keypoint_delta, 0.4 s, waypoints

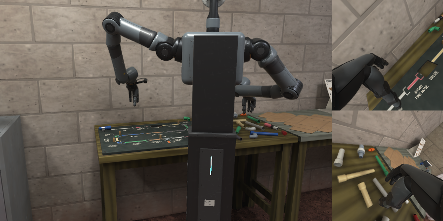R 546 431 1837, -1 100 0, 72 0 69, 50, tips 17 13 124, 27 80 125, 6 80 124, -13 40 67. L -198 362 1773, -1 100 0, 5 0 -100, 96, tips 17 13 122, 29 -106 123, 6 -107 125, -18 -107 121. Base. Camera 543, 0 23 97, 100 0 0

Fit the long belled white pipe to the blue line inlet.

R540548522482499519519499480t500500500i500500500m500500500r500500500 L500500500 B500500500
